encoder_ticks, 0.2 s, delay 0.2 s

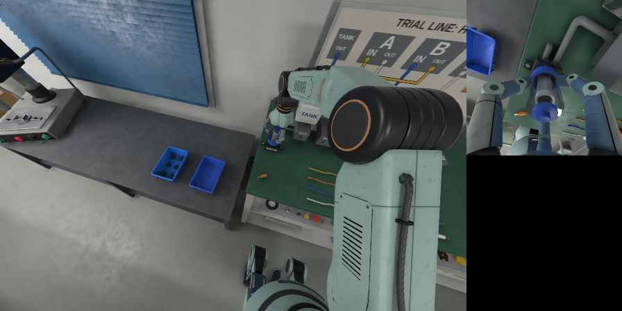R joints -19 37 73 -4 59 117, 549 195 87, 0 0 -100, -10 -99 0, 45, tips 0 -29 146, 27 16 146, -27 16 146. Torso joints 192. Base. Camera 43 231 647, 51 17 -84, 31 -95 0
1829,2473,2881,1998,2723,3379,45,0,-29,146,27,16,146,-27,16,146,192,0,0,2048

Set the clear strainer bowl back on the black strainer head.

1830,2468,2889,2000,2718,3020,54,0,-34,146,31,18,146,-31,18,146,192,0,0,2048
